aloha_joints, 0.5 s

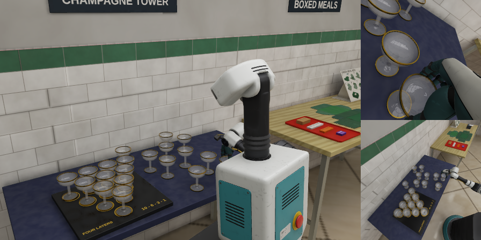R joints 26 47 89 27 -77 31, 525 -555 103, 0 0 -100, 84 -54 0, 79, tips 15 1 125, 21 95 126, 4 95 125, -13 91 122, -27 91 108. Torso joints 261. Base. Camera -338 614 825, 68 -66 -33, -70 -72 0
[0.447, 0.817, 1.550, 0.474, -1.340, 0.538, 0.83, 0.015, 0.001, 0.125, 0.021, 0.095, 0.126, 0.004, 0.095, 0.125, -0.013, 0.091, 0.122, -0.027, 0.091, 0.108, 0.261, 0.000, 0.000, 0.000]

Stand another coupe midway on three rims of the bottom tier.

[0.479, 0.856, 1.592, 0.511, -1.406, 0.547, 0.66, 0.016, 0.027, 0.124, 0.020, 0.080, 0.126, 0.005, 0.087, 0.125, -0.013, 0.087, 0.122, -0.027, 0.092, 0.108, 0.261, 0.000, 0.000, 0.000]
